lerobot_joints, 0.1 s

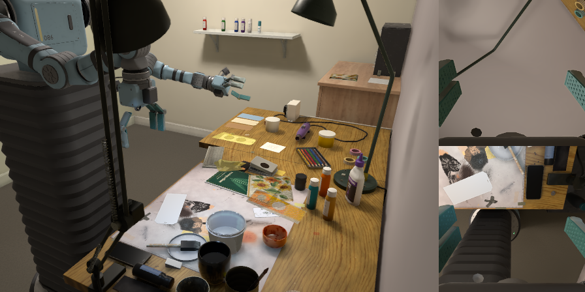R joints 60 -6 56 -4 -115 4, 533 -162 332, 0 0 -100, 0 -100 0, 120. L joints 12 38 60 -33 19 -68, 558 483 301, 100 0 -9, -6 74 -67, 120. Torso joints 502. Camera 1060 -776 670, -41 81 -42, 89 45 1
{"right_j1.pos": 59.5, "right_j2.pos": -6.4, "right_j3.pos": 55.7, "right_j4.pos": -3.7, "right_j5.pos": -115.1, "right_j6.pos": 4.0, "right_grip.pos": 100, "left_j1.pos": 12.1, "left_j2.pos": 38.3, "left_j3.pos": 60.4, "left_j4.pos": -33.4, "left_j5.pos": 18.9, "left_j6.pos": -68.5, "left_grip.pos": 100, "t1.pos": 502.4}

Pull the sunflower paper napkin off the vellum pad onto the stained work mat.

{"right_j1.pos": 59.6, "right_j2.pos": -6.3, "right_j3.pos": 55.6, "right_j4.pos": -3.6, "right_j5.pos": -115.1, "right_j6.pos": 4.0, "right_grip.pos": 100, "left_j1.pos": 21.5, "left_j2.pos": 31.4, "left_j3.pos": 59.0, "left_j4.pos": -19.9, "left_j5.pos": -1.1, "left_j6.pos": -47.2, "left_grip.pos": 100, "t1.pos": 502.4}
